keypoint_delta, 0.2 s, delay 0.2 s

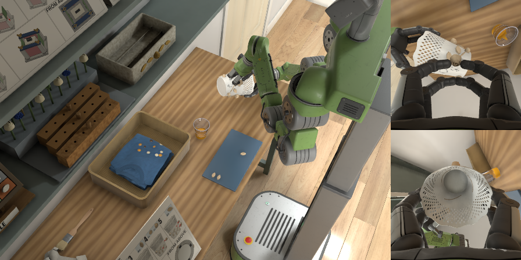R 273 1445 1433, -89 -14 -43, 11 86 -49, 112, tips 18 -65 147, 18 64 147, -18 64 147, -18 -62 147. L 227 1355 1359, -21 95 24, -77 -1 -64, 14, tips 18 15 131, 18 -16 131, -18 -6 130, -18 6 130. Base. Camera 1606, 2 78 62, 100 -3 0

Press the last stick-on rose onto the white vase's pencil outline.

R500500500502512493498486508t500526503i502457501m502457501r502536501 L484502561523499529506498502t500491495i500514493m500510494r500490494 B500500500
